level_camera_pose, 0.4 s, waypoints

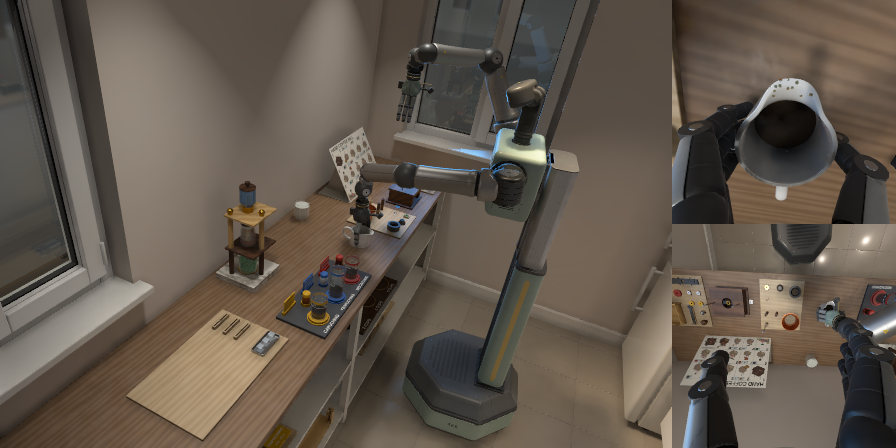R 366 637 2022, 0 100 0, -34 0 -94, 126, tips 0 -75 145, 23 74 147, 0 74 147, -23 74 147. L 210 1155 1828, 5 100 -2, -33 -1 -94, 80, tips 0 51 145, 23 -42 146, 0 -47 147, -23 -40 147. Base. Camera 1198, 5 52 85, 100 -9 0
R592659755500600500466500406126t500500500i500500500m500500500r500500500 L553789707505600498467499406080t500500500i500500500m500500500r500500500 B500500500

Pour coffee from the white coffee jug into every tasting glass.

L553789707504600498467499406065t500470497i500516498m500517499r500517497
